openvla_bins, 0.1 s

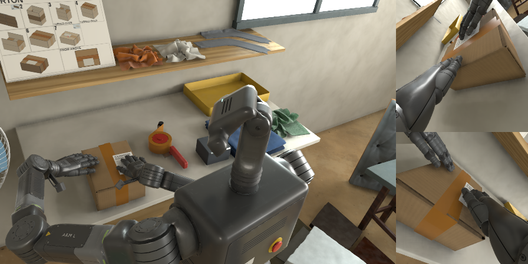R -247 194 1272, -19 64 74, -45 -73 51, 31, tips 55 104 75, 26 144 95, 4 154 98, -17 146 96, -40 123 85. L -456 182 1249, -7 61 79, -62 59 -52, 30, tips 56 -104 74, 27 -144 97, 4 -153 102, -18 -145 97, -40 -123 85. Base. Camera 1805, 10 -80 -60

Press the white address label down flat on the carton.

129 130 126 128 128 128 76 128 128 128 128 127 129 128 128 128 128 128 128 128 128 128 128 128 128 128 128 128 39 128 128 128 128 128 128 128 128 128 128 128 128 128 128 128 128 128 128
